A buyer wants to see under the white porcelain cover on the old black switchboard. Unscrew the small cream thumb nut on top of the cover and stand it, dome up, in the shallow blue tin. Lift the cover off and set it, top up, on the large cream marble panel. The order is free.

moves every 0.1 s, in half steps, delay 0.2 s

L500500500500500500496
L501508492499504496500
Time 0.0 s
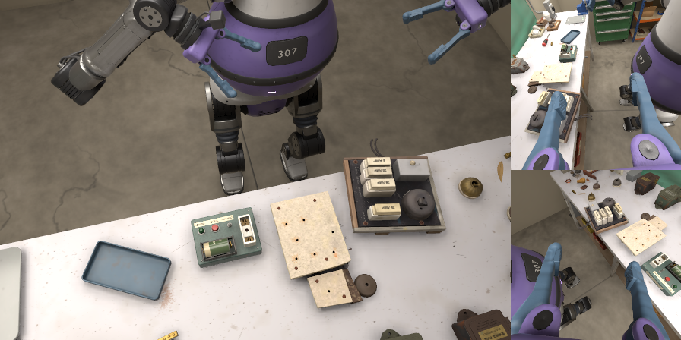C563 R497665391578560481456530415100e396687403 L589660411417549474464488592100e658682485

L505520481498510487488
L509534469497514479500
L511544461497518473493
L511550457497522469500
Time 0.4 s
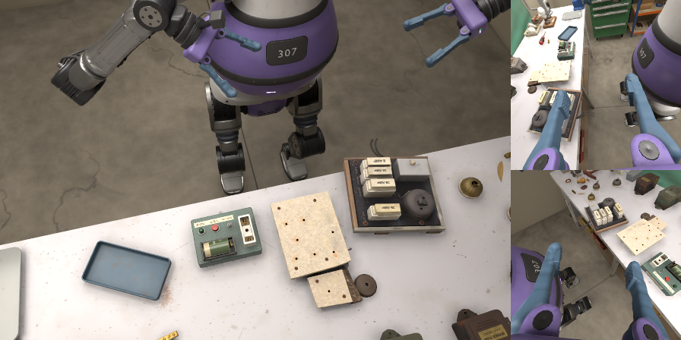C563 R497665391578560481456530415100e396687403 L590664408420556478469492595088e657683478

L512550455498522467492
L514550454495522469500
L514550454495522469493
L514550456495522469500e490480452
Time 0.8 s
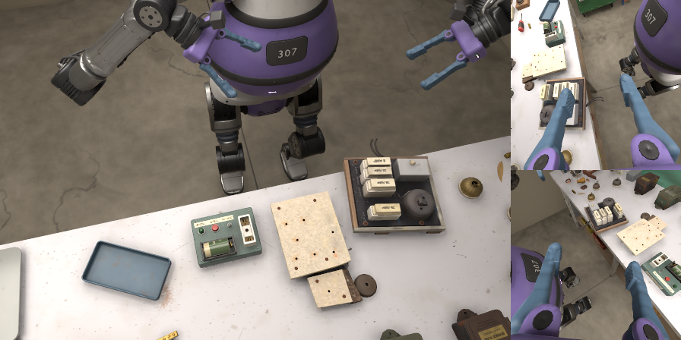C563 R497665391578560481456530415100e396687403 L593675398432573489485500599073e654684463

L514550456495522469492e497464461
L514548454495522469500e496460463
L514548454495522469493e491466460
L516548454495520469500e488472461
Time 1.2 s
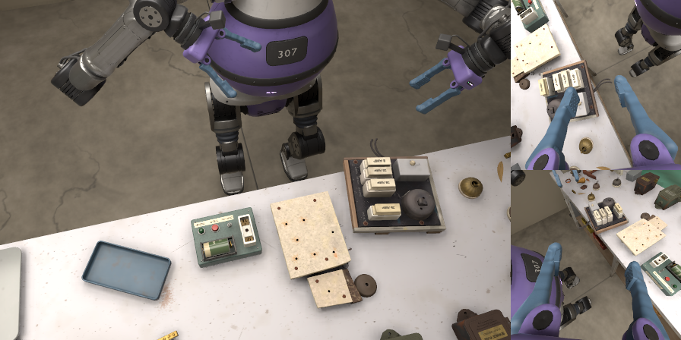C563 R497665391578560481456530415100e396687403 L596686388450587498503505600058e652678453

L516550454495520469492e484478461
L516548454493522468500e481480458
L514548454493522468487e480478460
L514548454495522469500e478478460
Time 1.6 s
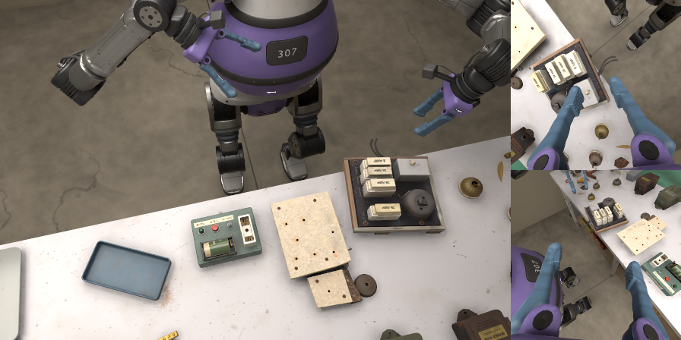C563 R497665391578560481456530415100e396687403 L599697378472596501521505598043e648673444

L514550456495522469491
L512544464495520473500
L509532473495514479500
L505518485496508487500
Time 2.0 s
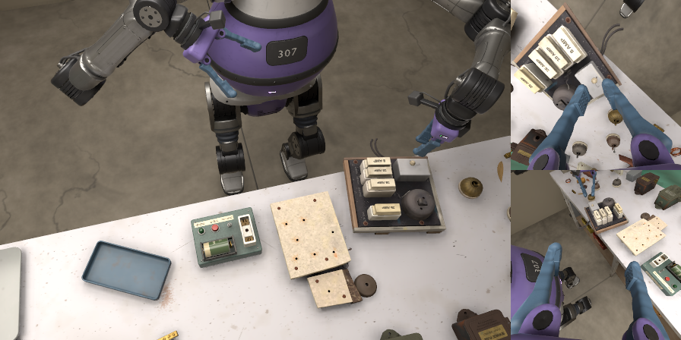C563 R497665391578560481456530415100e396687403 L602708368494600501538501593021e643670436

L501508494
hold
L500500502500500500500
hold
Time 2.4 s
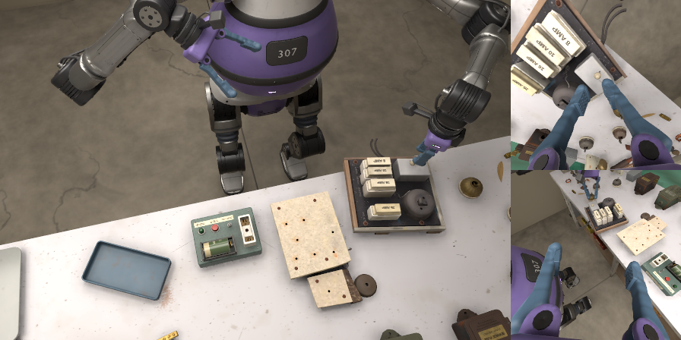C563 R497665391578560481456530415100e396687403 L603710366500600500541500591021e642671434

L500500500500526500500
L500500500500566500500
L500500502500592500500
L500500502500598500500
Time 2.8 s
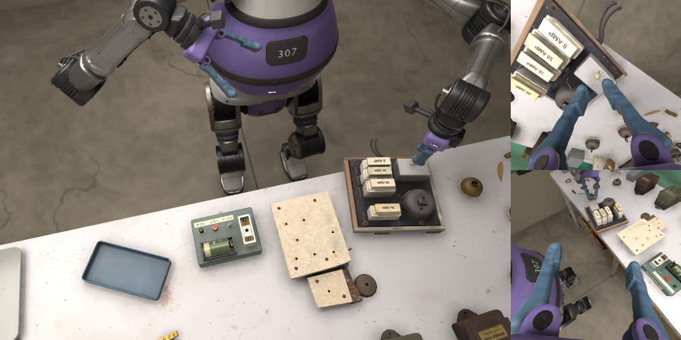C563 R497665391578560481456530415100e396687403 L603710366500600500561500579021e642670434

L500500502500598500500
L500500502500600500500
L502500502500600500500
L502500502500598500500
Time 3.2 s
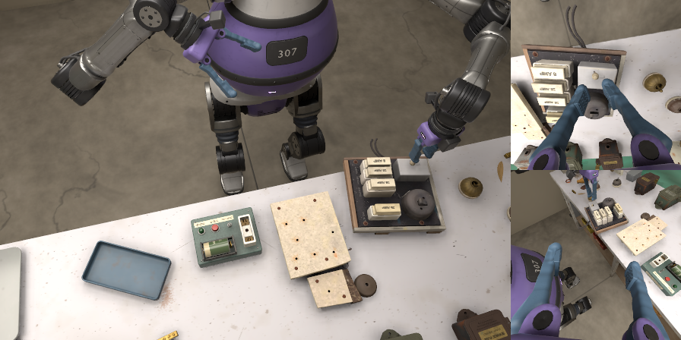C563 R497665391578560481456530415100e396687403 L603710367500600500599500516021e643669435

L500500502500572500500
L500500502500532500500
L500500500
hold
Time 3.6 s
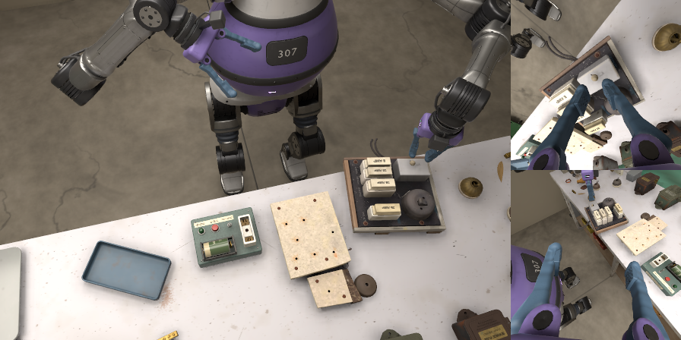C563 R497665391578560481457530415100e396687403 L603710367500600500594500465021e643668435

hold
L500508500
L500522500
L500536502
L498544502
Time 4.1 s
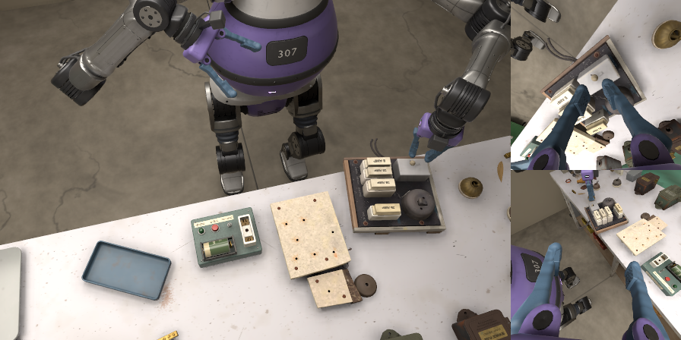C563 R497665391578560481456530415100e396687403 L603711367500600500594500465021e643669435

L498540502
L500528500
L500516500
L500512500
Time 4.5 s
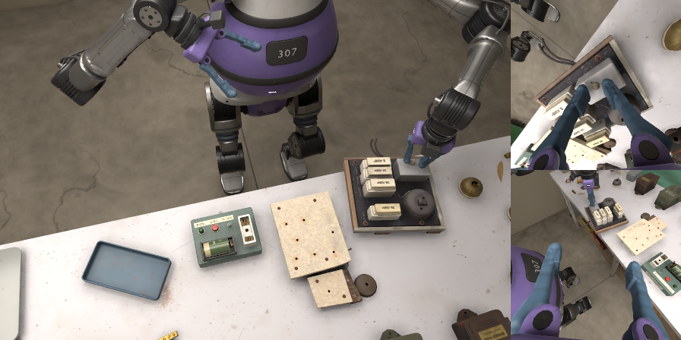C563 R497665391578560481456530415100e396687403 L603720367500600500594500465021e643672436

hold
L500504500
L500504500500500500479
hold
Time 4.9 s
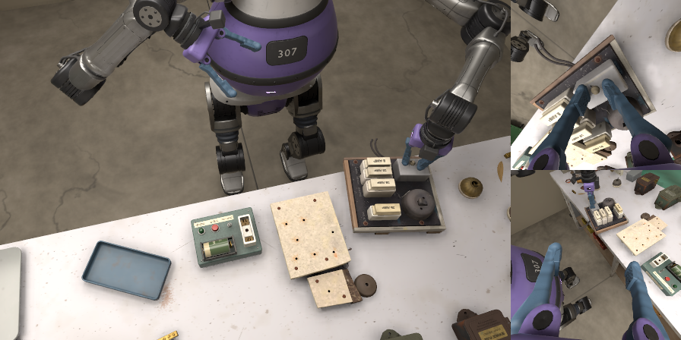C563 R497665391578560481457530415100e396687403 L603721367500600500594500465021e643673436

hold
hold
hold
hold
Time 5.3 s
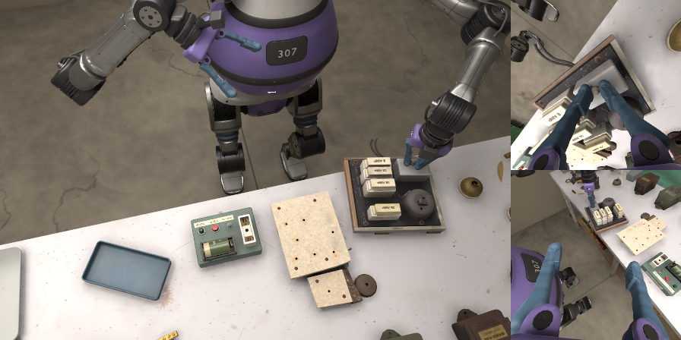C563 R497665391578560481456530415100e396687403 L602722367500600500594500465011e643673436

L500502500500454500500
L500502500500408500500
L500502500500392500500
L500502500500390500500
L500502500500388500500
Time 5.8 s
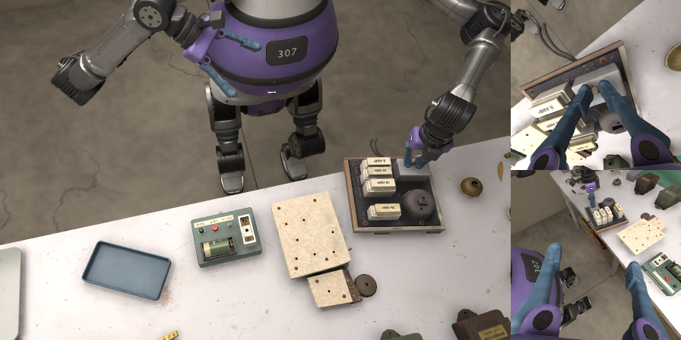C563 R497665391578560481456530415100e396687403 L602722367500600500600500508011e643674436

L500502500500388500500
L500502500500390500500
L500502500500390500500
L500502500500390500500
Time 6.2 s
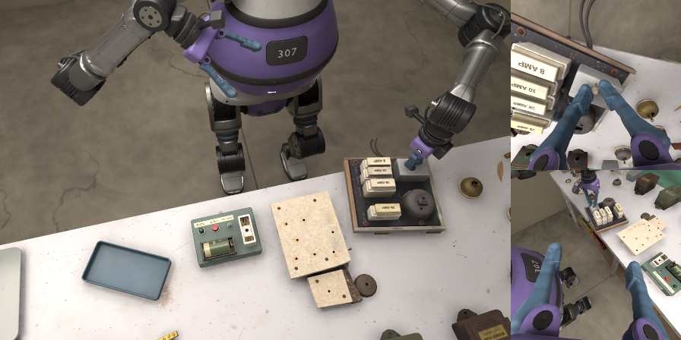C563 R497665391578560481456530415100e396687403 L603722367500600500561500579011e642676436

L500502500500390500500
L500502500500390500500
L500502500500388500500
L500502500500388500500
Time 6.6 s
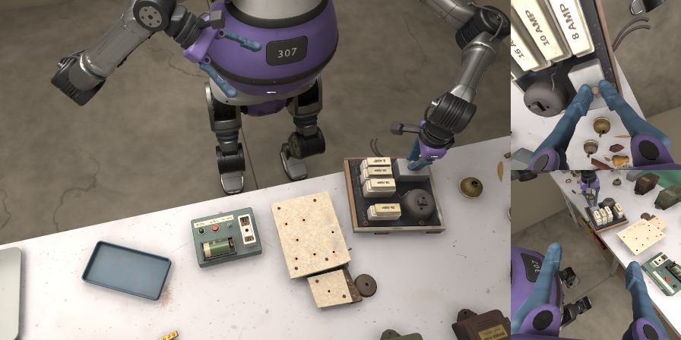C563 R497665391578560481456530415100e396687403 L603722367500600500483500599011e642678436

L500502498500390500500
L500502498500390500500
L500502498498388500500
L500502498500388500500e492522501
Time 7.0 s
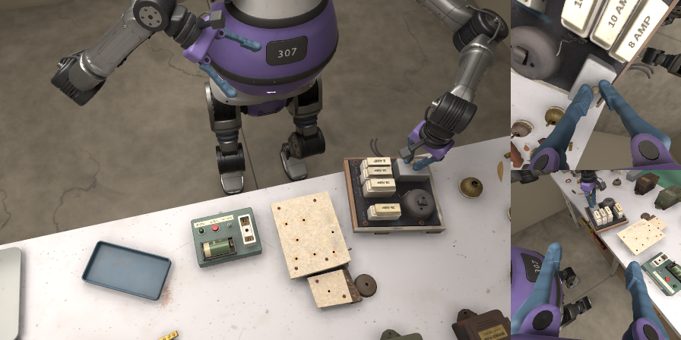C563 R497665391578560481457530415100e396687403 L603722368500600500416500554011e641680436

L500502498500390500500
L500502498500390500500e500496498
L500502498500388500500
L500502498500388500500
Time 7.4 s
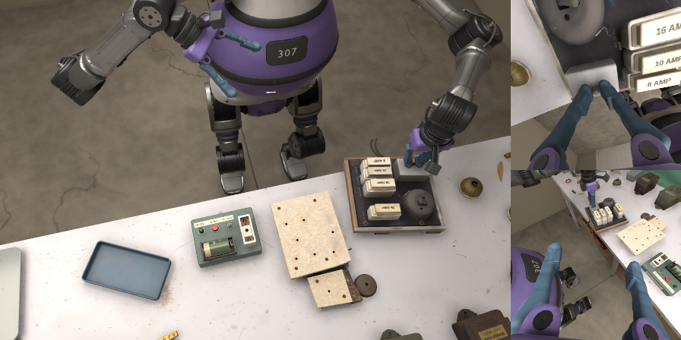C563 R497665391578560481457530415100e396687403 L602721368500600500403500475011e640682436

L500502498500390500500e500500500
L502502498500390500500e502492498
L502502498500390500500
L502502498500388500500
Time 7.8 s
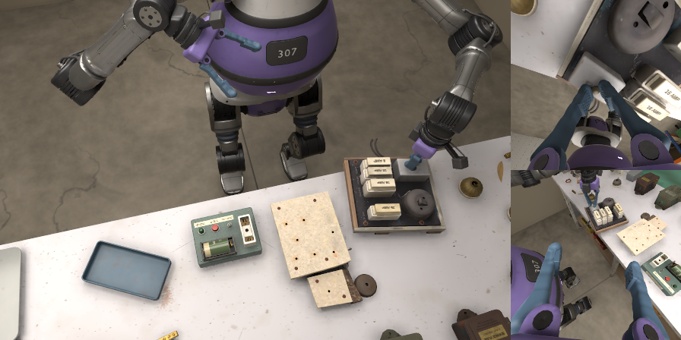C563 R497665391578560481456530415100e396687403 L602721367500600500454499411011e640682436

L502502500500388500500
L502502500502390500500
L502502500502398500500
L502502500500436500500
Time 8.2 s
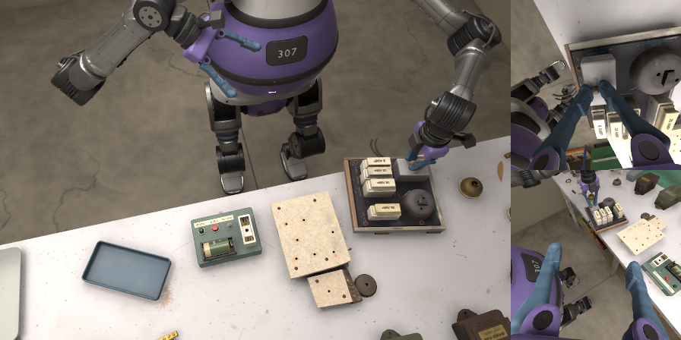C563 R497665391578560481456530415100e396687403 L602721367500600499535499406011e639685436

L502502500500476500500
hold
hold
L502502500500502500510
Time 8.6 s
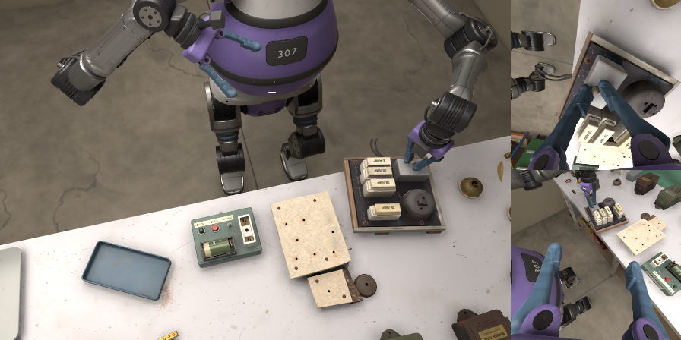C563 R497665391578560481457530415100e396687403 L602721367500600500568500427011e638686436

L502500500500508500500
L502500500500546500500
L502500500500588500500
L500500500500606500500
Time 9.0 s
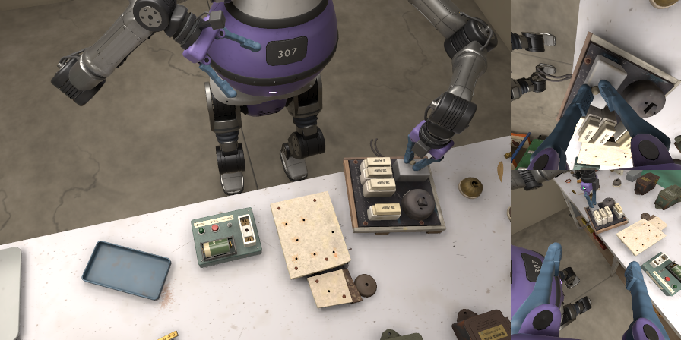C563 R497665391578560481456530415100e396687403 L603721367500600500557500418021e639685436

L500502500500610500500
L500502500500608500500
L498502500500608500500
L498502500500610500500
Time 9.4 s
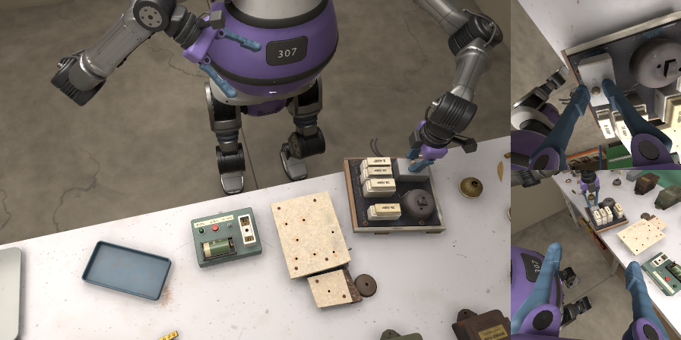C563 R497665391578560481456530415100e396687403 L603721367500600500480500402021e640682436

L500502500500610500500
L500502500500608500500
L502502500500610500500
L500502502500610500500
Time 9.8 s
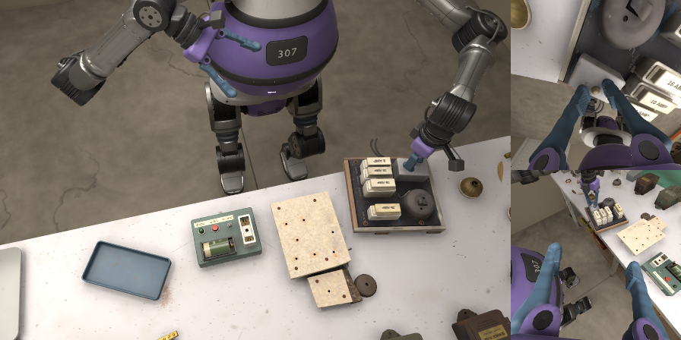C563 R497665391578560481456530415100e396687403 L603721367500600500414500448021e641679436

L500502500500610500500
L500502500500608500500
L502502500500608500500
L500502500500610500500
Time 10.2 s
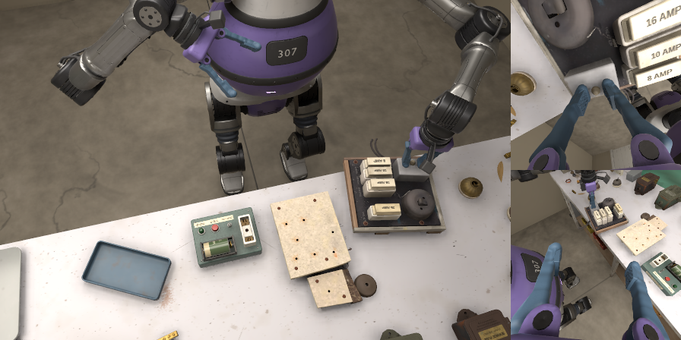C563 R497665391578560481456530415100e396687403 L602721367500600500404500528021e642677436

L500502500500610500500
L500502500500608500500
L502502500500608500500
L502502500500610500500
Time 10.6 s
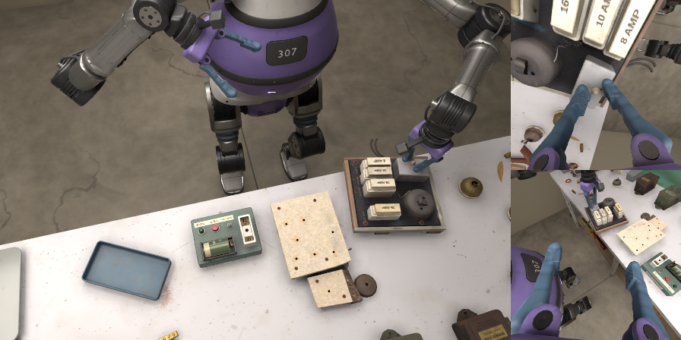C563 R497665391578560481456530415100e396687403 L602721367500600500456500590021e643675436

L500502498500610500500
L498502498500610500500
L500502498500610500500
L502502498500608500500
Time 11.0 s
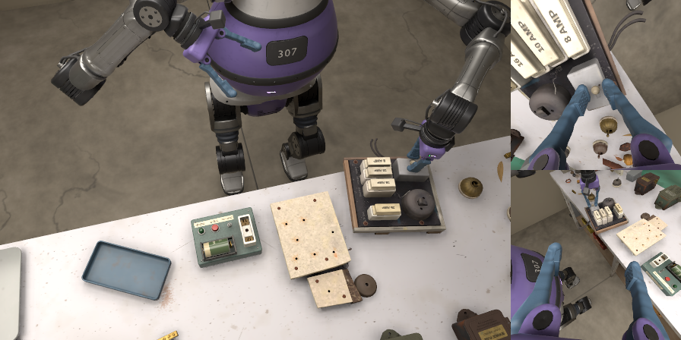C563 R497665391578560481457530415100e396687403 L602721367500600500536500593022e643673436

L502502500500608500500
L500502500500608500500
L500502500500608500500
L500502500500610500500
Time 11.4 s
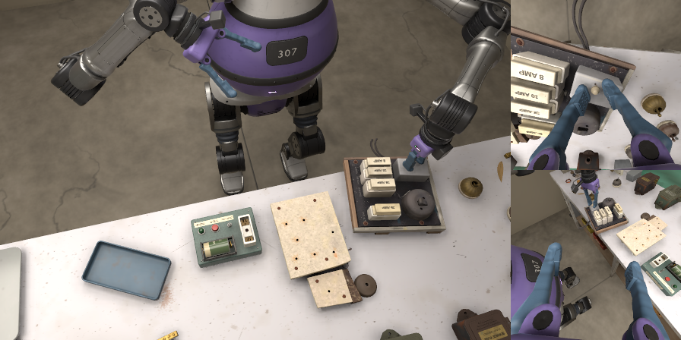C563 R497665391578560481456530415100e396687403 L603721367500600500593500537021e643671436

L500502500500602500500
L500502500500564500500
hold
L500502500500504500500
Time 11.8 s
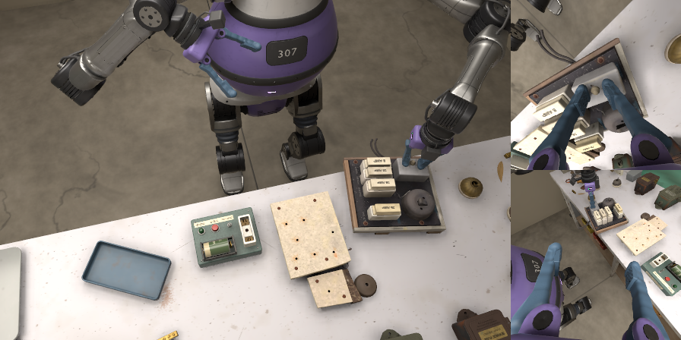C563 R497665391578560481456530415100e396687403 L603721367500600500595500470021e644670436

L500502500500500500490
L500502500500498500490
L500502500500498500490
hold
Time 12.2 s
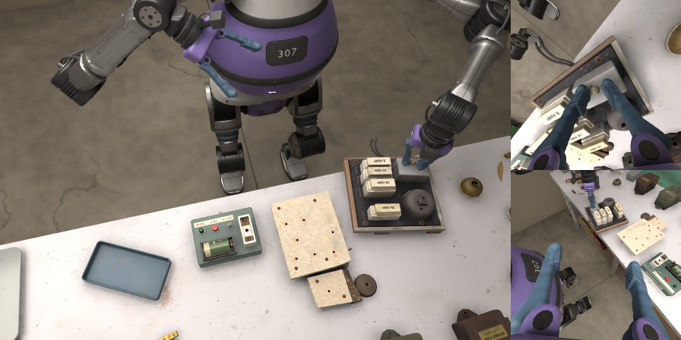C563 R497665391578560481456530415100e396687403 L603721367500600500595500468021e644670436

L500502500500500500487
hold
hold
hold
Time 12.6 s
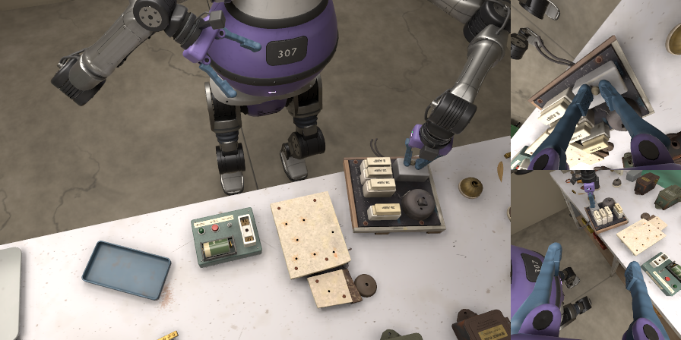C563 R497665391578560481456530415100e396687403 L602722367500600500595500468011e644670436

L500500500500492500500
L500500500500454500500
L500500500500412500500
L500500500500394500500
L500500500500390500500
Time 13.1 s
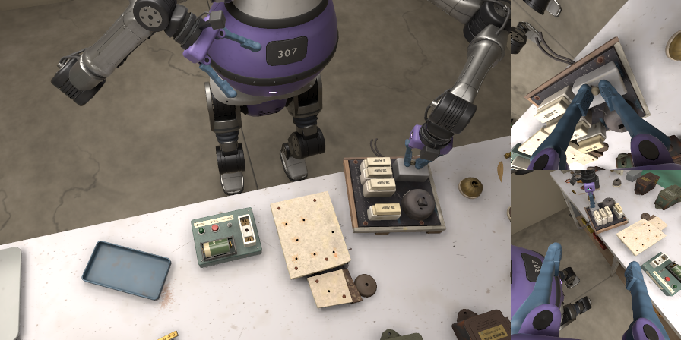C563 R497665391578560481456530415100e396687403 L602722367500600500600500492011e643671436

L500500500500390500500
L500500500500390500500
L500500500500390500500
L500500500500390500500
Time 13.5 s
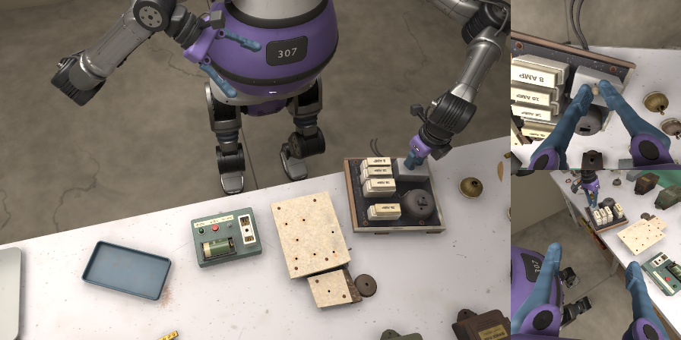C563 R497665391578560481456530415100e396687403 L603722367500600500573500568011e643672436

L500500500500390500500
L500500500500390500500
L500500500500390500500
L500500500500390500500
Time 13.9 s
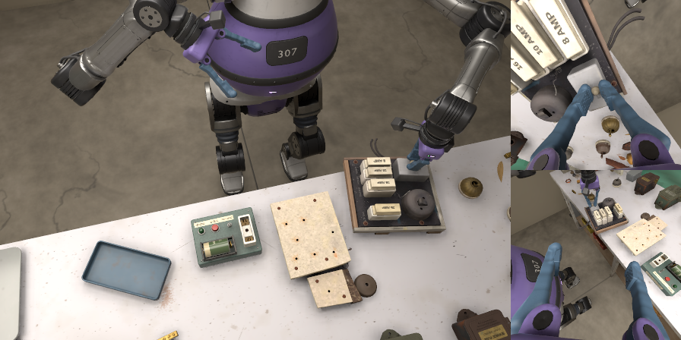C563 R497665391578560481456530415100e396687403 L603722367500600500499500600011e643674436

L500500500498390500500
L500500500498390500500
L500500500500390500500
L500502498500390500500
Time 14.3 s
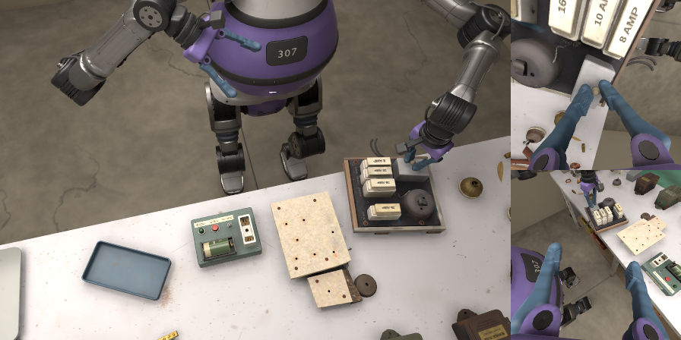C563 R497665391578560481456530415100e396687403 L603722367500600500425500566011e642676436

L500502498500390500500
L500502498500390500500
L500502498500390500500
L500502498500390500500
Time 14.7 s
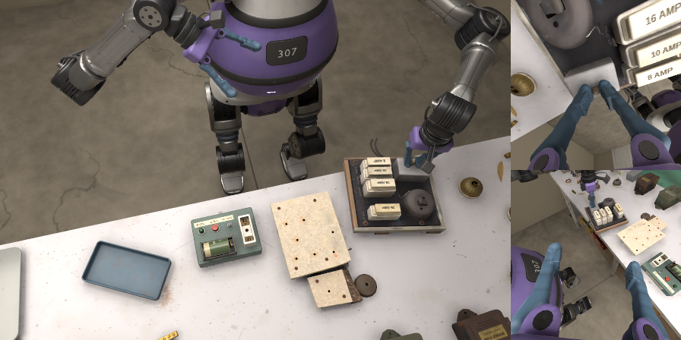C563 R497665391578560481456530415100e396687403 L602721367500600500401500489011e641679436

L500502498500392500500
L500502498500392500500
L500502498500390500500
L500502500500390500500
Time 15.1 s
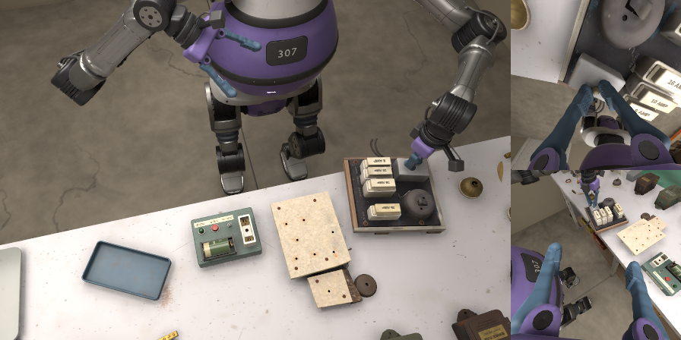C563 R497665391578560481456530415100e396687403 L602721367500600500441500420011e640681436

L500502500500390498500
L502502500500390498500
L500502500500390500500
L502502500500398500500
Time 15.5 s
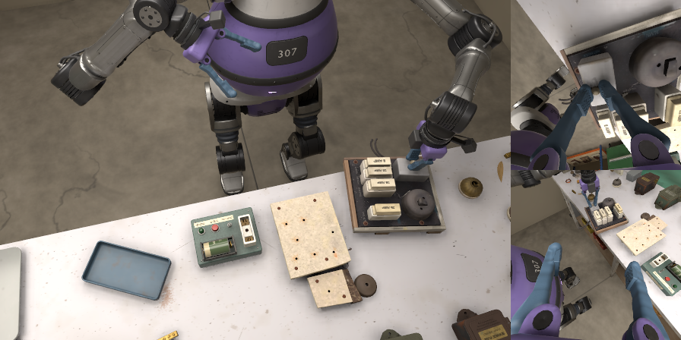C563 R497665391578560481456530415100e396687403 L602721367500600500520500402011e639684436

L500502500500436500500
L500502500500476500500
hold
hold
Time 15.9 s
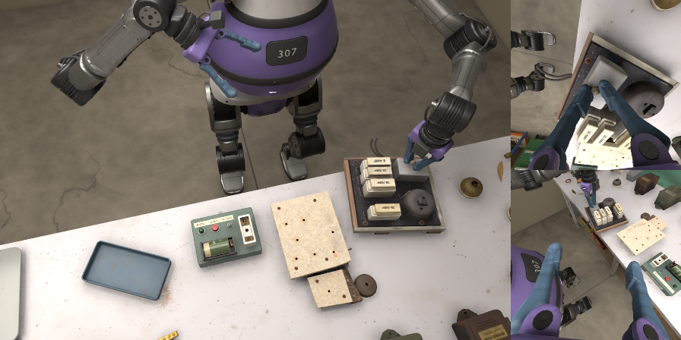C563 R497665391578560481456530415100e396687403 L602721367500600500572500430011e638686436

L500500500500500500510
L500500500500508500500
L500500500500548500500
L500498500500588500500
L502500500500606500500
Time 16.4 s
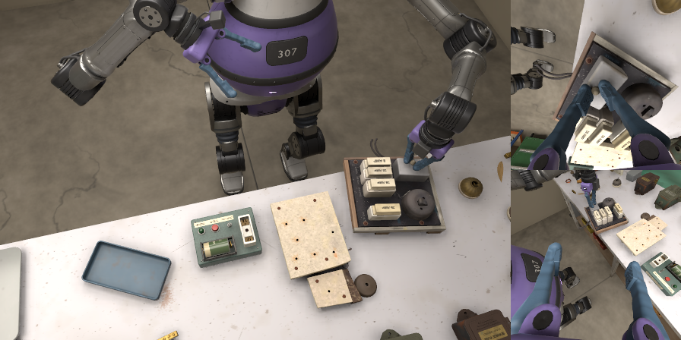C563 R497665391578560481456530415100e396687403 L602721367500600500567500426021e639686436

L502500500500610500500
L500500500500610500500
L498500500500610500500
L500500500500610500500
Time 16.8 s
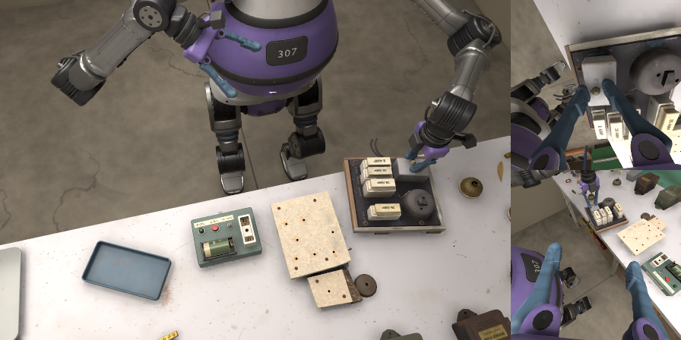C563 R497665391578560481456530415100e396687403 L603721367500600500494500400021e640682436

L500500500500610500500
L500500500500610500500
L500500500500610500500
L500500500500608500500
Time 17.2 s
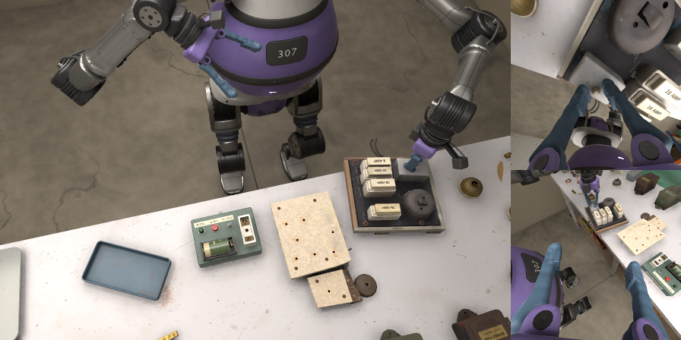C563 R497665391578560481456530415100e396687403 L602721367500600500422500438021e641679436

L500500500500608500500
L500500500500610500500
L500500500500610500500
L500500500500610500500
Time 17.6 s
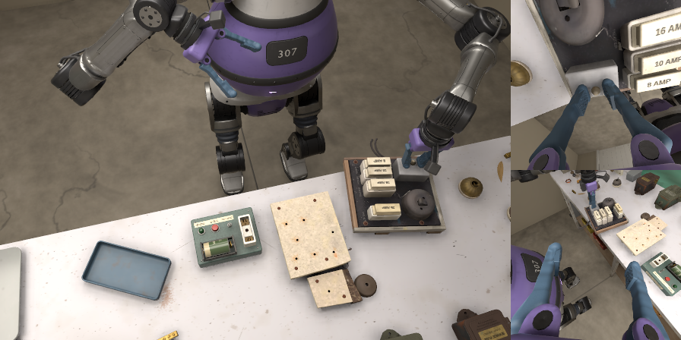C563 R497665391578560481456530415100e396687403 L602721367500600500401500515021e642677436

L500500500500610500500
L500500500500610500500
L502500500500610500500
L502500500500610500500
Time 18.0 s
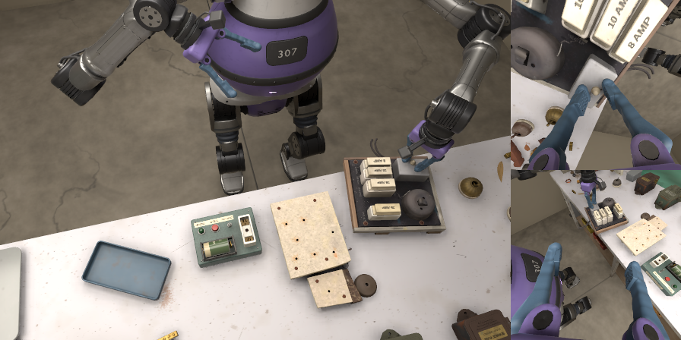C563 R497665391578560481456530415100e396687403 L602721367500600500445500583021e643675436

L500500500500610500500
L500500498500610500500
L500500500500610500500
L500500500500610500500
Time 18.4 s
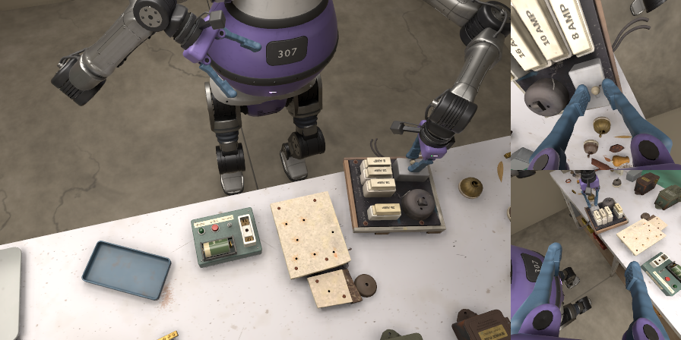C563 R497665391578560481456530415100e396687403 L603721367500600500525500597021e643673436

L500502500500610500500
L500502500500610498500
L500502500500610498500
L500502498500610500500
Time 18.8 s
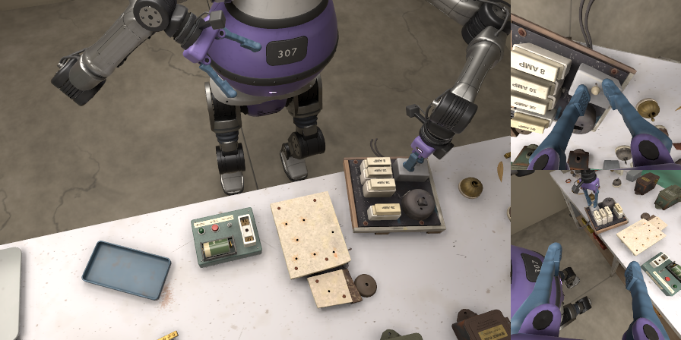C563 R497665391578560481456530415100e396687403 L603721368500600500588500547021e643671436

L500502500500602500500
L502502502500564500500
L500502500500522500478
L500502500
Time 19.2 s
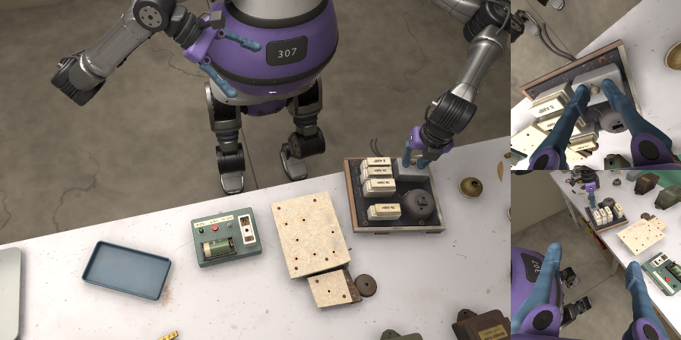C563 R497665391578560481457530415100e396687403 L602721367500600500596500473022e644670436

hold
hold
L500500500500492500500
L500500500500454500500
